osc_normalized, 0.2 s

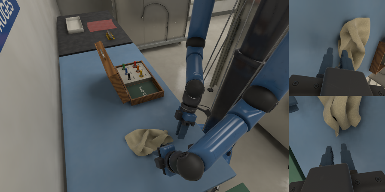R 377 99 42, 38 27 -89, -32 -86 -39, 20. L 525 140 50, 6 -62 -78, -15 -78 61, 20. Base. Camera 716 393 691, -34 -64 -69, -88 48 -1

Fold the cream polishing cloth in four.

[0.099, -0.027, -0.058, 0.000, 0.000, 0.000, 0.57, 0.010, -0.071, -0.051, 0.000, 0.000, 0.000, 0.58, 0.000, 0.000, 0.000]
